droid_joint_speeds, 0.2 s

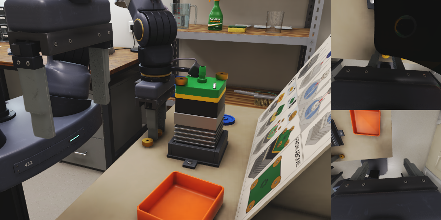R joints -16 18 -4 91 -19 76 12, 452 -193 176, 0 0 -100, 10 -99 0, 96. L joints -32 33 -15 112 -16 44 38, 402 94 15, 1 0 -100, 10 -99 0, 34. Torso joints 452. Camera 691 -430 301, -42 83 -37, 89 46 0

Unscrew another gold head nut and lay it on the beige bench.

[0.00, 0.00, 0.00, 0.00, 0.00, 0.00, 0.00, 0.13, -0.03, -0.10, 0.00, -0.02, 0.01, 0.13, -0.01, 0.69, 0.000]
